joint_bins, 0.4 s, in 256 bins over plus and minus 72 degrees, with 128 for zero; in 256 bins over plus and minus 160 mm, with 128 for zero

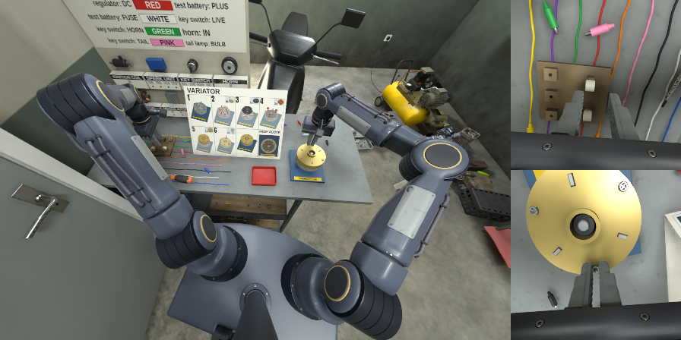R joints 10 64 58 70 -67 87 -136, 571 -70 111, 1 0 -100, -7 100 -1, 7. L joints 36 31 -12 74 -8 61 -115, 403 584 93, 0 0 -100, -95 -31 0, 28. Torso joints 528. Base. Head 17 59. Camera 39 21 676, 50 15 -85, 29 -96 0

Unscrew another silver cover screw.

128 128 128 128 128 128 125 0 128 128 128 128 128 128 128 66 128 128 128 128 128 128
